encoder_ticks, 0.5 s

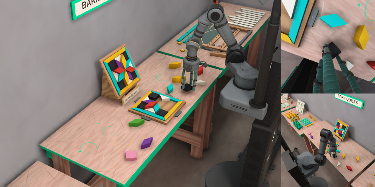R joints 40 -61 23 138 -6 23 -56, 419 -10 50, 0 0 -100, 95 -32 0, 62. Torso joints 764. Base. Camera -422 1917 1377, 44 -70 -55, -85 -53 0
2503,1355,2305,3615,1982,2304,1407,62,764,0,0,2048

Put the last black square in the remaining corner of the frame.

2404,1341,2238,3562,1944,2446,1408,58,764,0,0,2048
